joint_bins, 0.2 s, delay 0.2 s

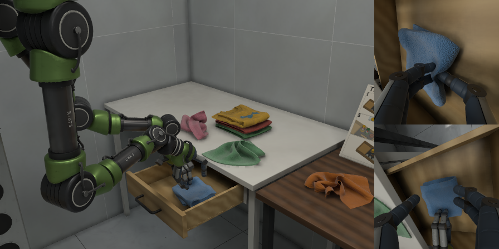R joints -22 -12 106 -40 -47 -128, 498 -134 794, 33 -3 -95, -92 23 -32, 59, tips 0 -39 146, 12 37 147, -12 37 147. L joints -18 19 60 -1 -79 -71, 542 -17 705, 0 -62 -78, 0 78 -62, 1, tips 0 8 142, 12 -9 145, -12 -10 145. Torso joints 630. Base. Camera -183 -1054 1479, 54 75 -38, 80 -60 -5

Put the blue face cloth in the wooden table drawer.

128 128 128 128 128 128 120 128 128 128 128 128 128 128 128 128 128 128 129 127 127 128 0 128 137 133 128 120 131 128 120 131 128 128 128 128
